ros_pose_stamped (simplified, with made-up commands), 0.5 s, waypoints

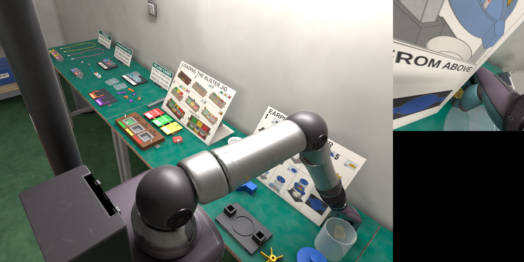R 674 -212 821, -15 -16 -98, 81 -59 -3, 21, tips 15 22 124, 15 73 125, 6 43 71, -10 41 62, -21 39 57. Base. Camera -114 -262 1683, 53 58 -62, 76 -65 5
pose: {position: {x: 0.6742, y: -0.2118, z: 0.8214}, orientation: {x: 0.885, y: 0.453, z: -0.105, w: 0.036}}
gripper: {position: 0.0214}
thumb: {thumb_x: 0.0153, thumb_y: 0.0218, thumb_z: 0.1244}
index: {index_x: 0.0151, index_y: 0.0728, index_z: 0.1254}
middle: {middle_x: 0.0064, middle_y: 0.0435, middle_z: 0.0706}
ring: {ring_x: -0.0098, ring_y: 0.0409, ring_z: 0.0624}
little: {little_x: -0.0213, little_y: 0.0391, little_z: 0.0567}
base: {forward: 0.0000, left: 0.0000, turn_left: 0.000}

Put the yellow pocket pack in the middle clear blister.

pose: {position: {x: 0.6761, y: -0.2066, z: 0.9438}, orientation: {x: 0.883, y: 0.457, z: -0.106, w: 0.033}}
gripper: {position: 0.0066}
thumb: {thumb_x: 0.0154, thumb_y: 0.0250, thumb_z: 0.1239}
index: {index_x: 0.0154, index_y: 0.0700, index_z: 0.1244}
middle: {middle_x: 0.0063, middle_y: 0.0435, middle_z: 0.0704}
ring: {ring_x: -0.0098, ring_y: 0.0411, ring_z: 0.0622}
little: {little_x: -0.0207, little_y: 0.0391, little_z: 0.0575}
base: {forward: 0.0000, left: 0.0001, turn_left: 0.000}
